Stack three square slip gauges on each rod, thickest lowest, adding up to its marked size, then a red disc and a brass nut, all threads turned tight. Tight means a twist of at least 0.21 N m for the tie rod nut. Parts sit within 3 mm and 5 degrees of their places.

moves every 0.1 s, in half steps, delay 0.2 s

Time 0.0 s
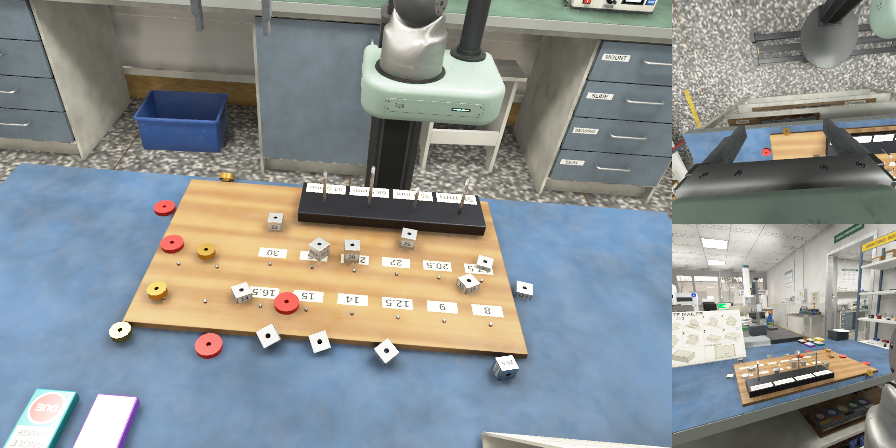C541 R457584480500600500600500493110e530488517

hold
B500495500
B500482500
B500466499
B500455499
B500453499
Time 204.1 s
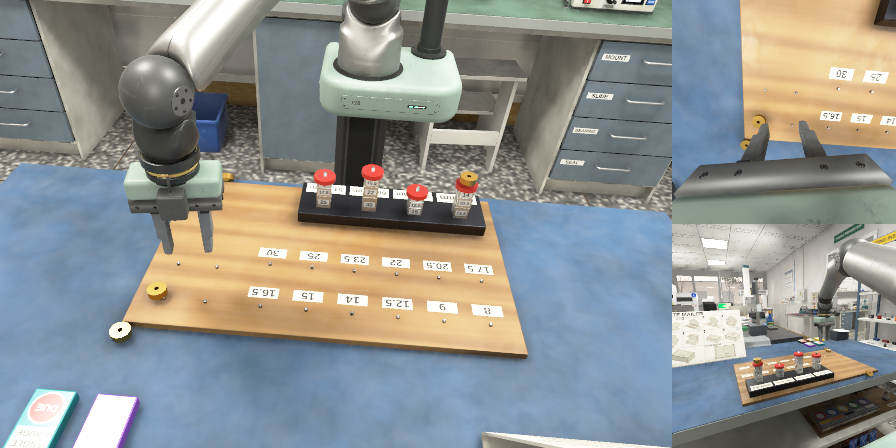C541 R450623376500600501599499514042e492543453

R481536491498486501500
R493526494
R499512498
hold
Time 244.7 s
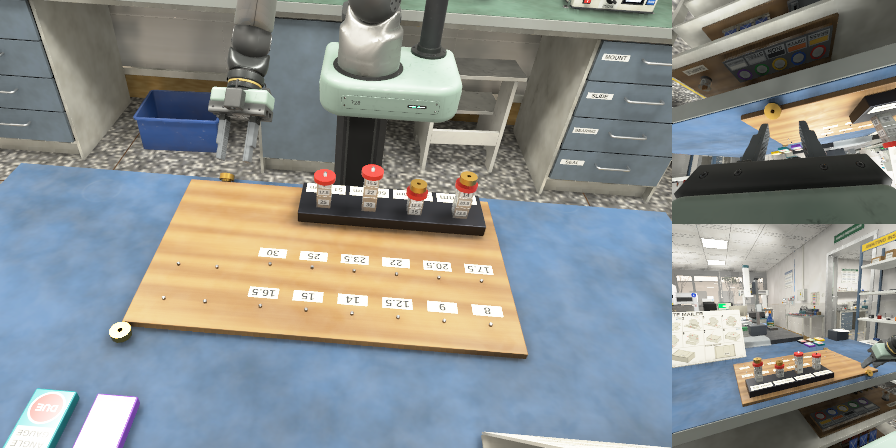C541 R457633448490570429597492479042e487504490

R495520498492492508500
R499510494
R501504497
R500500500500500500500
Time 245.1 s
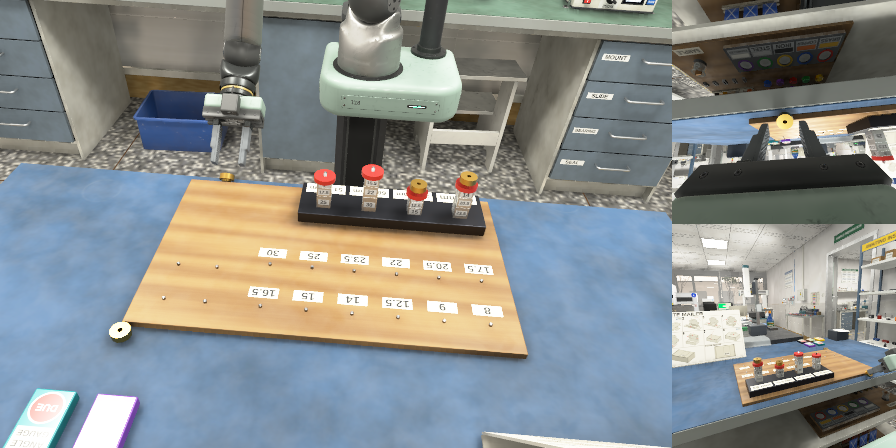C541 R454637450494562422600499491042e477513487

hold
R500500500
hold
R501502497
R500508489503496503500
R500514480505494507500
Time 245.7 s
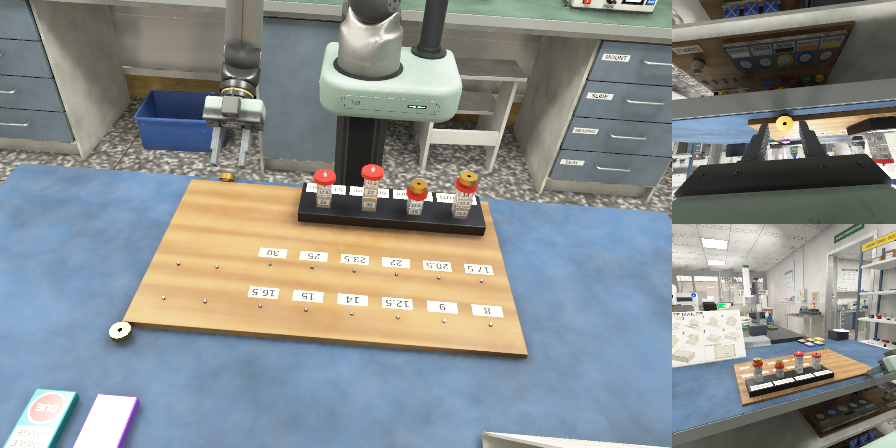C541 R454638450493562422600500491042e477513486

R499516478
R499514483
R498508490
hold
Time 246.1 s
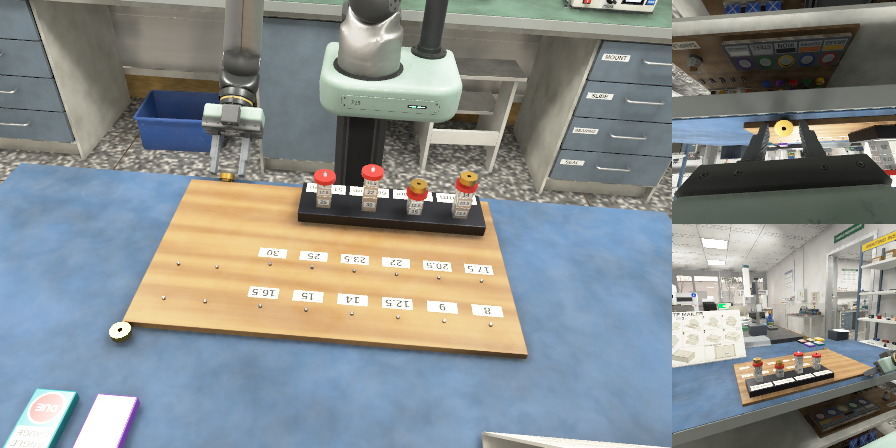C541 R454641446494564423600503494042e477515483

hold
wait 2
R500500500500500500460
R500500500500500500460
R500500500500500500472
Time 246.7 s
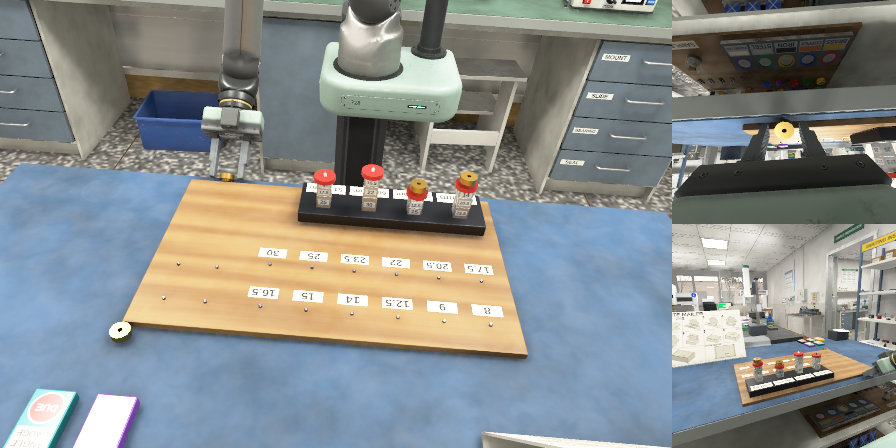C541 R453641445494564423600503494042e477516482

hold
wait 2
R500484500502498504500
R502466499507492512500
R512448493520478535500
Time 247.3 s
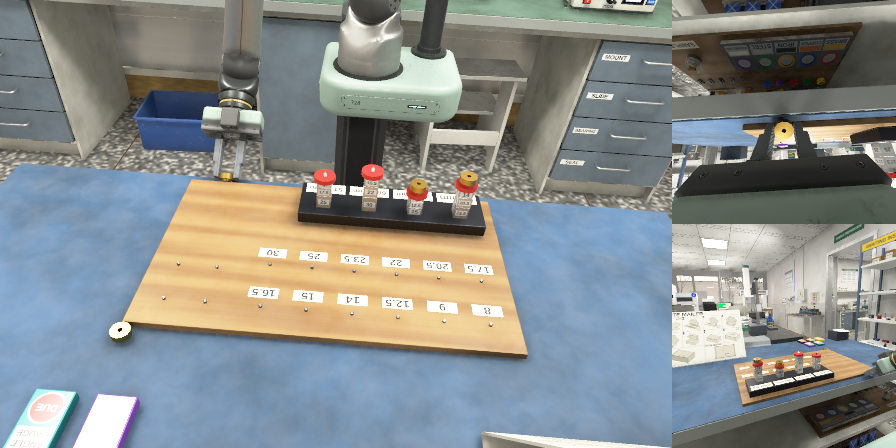C541 R453641445494564423600503494027e477516482

R521438482533464560500
R528438475545454572500
R534446472552446573500
R536452471554442568500
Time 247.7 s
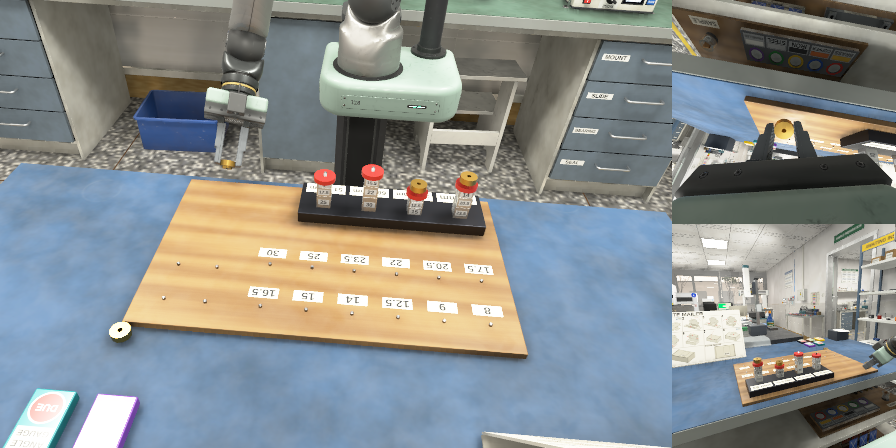C541 R456631443488572431595528512027e493504487

R537456471556442563500
R545454467561440559500
R554452463563438553500
R561456465554442538500e508488527
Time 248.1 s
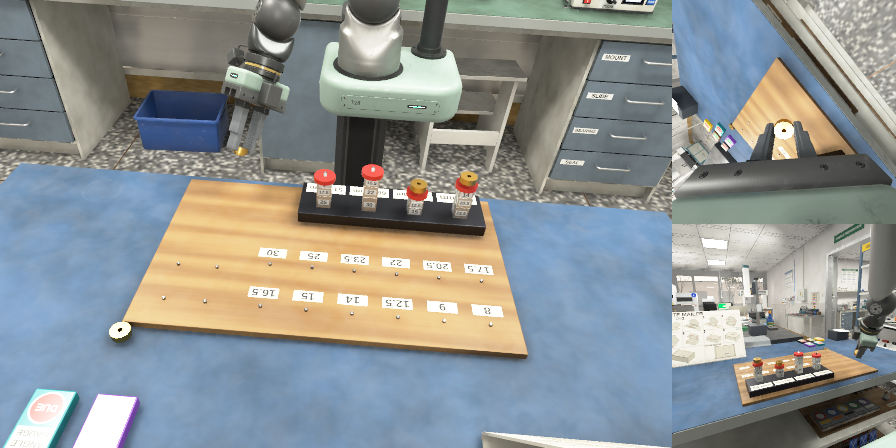C541 R463620437471584455555554564027e517494495

R569462468542448516500e489490525
R579470472540442502500
R587478475541430495500
R592480475542422490500
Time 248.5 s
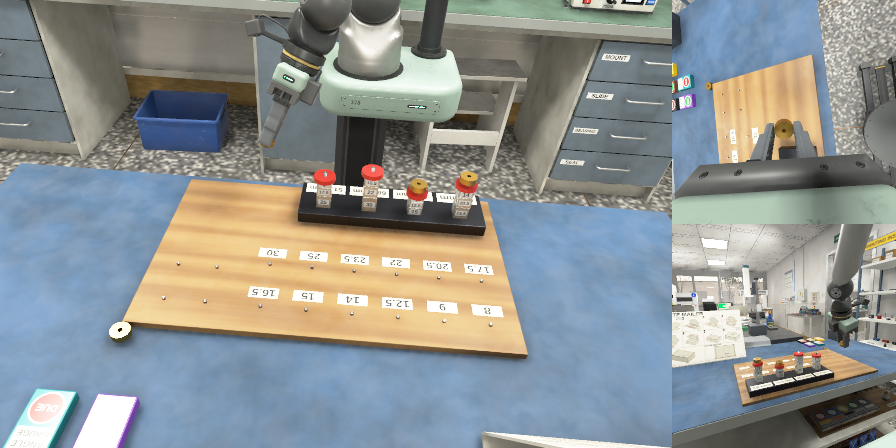C541 R477610430462589475506530595027e522491501

R601482476541412484500
R603486477538406481500
R599492476531412480500
R589504479522426480500
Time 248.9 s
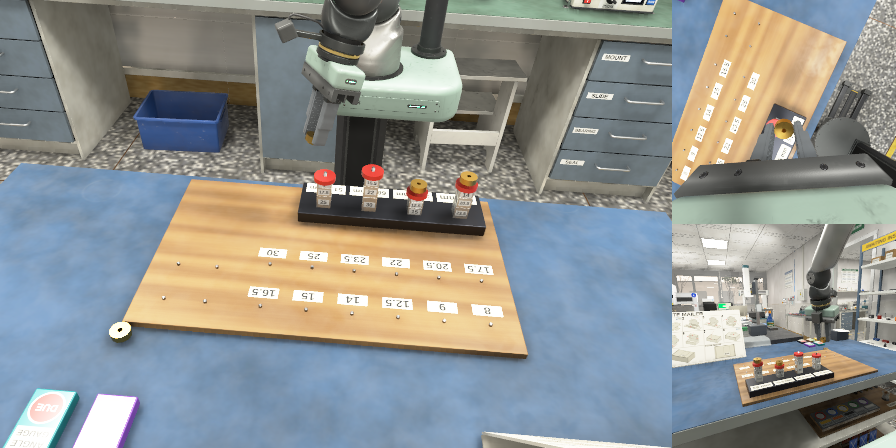C541 R498605424479597487451501587027e518491502

R566520482514444483500
R541530489510462487500
R517532495504480494500
R504524500
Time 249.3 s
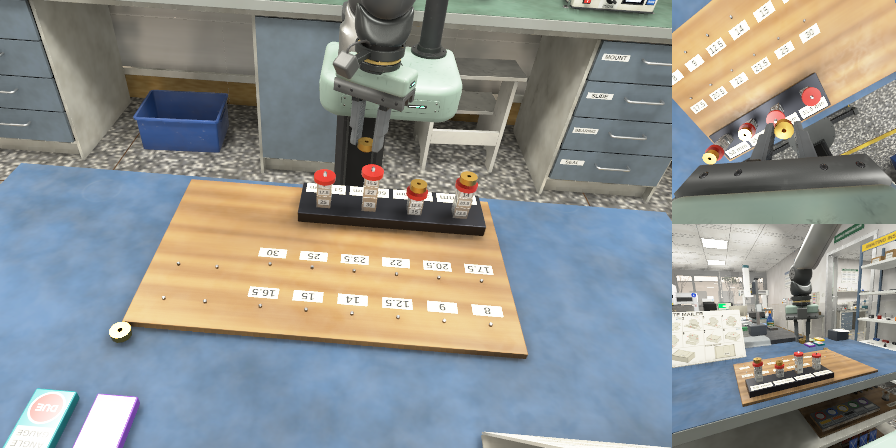C541 R517606420497600498411498546027e514494494

R501512502
hold
hold
hold
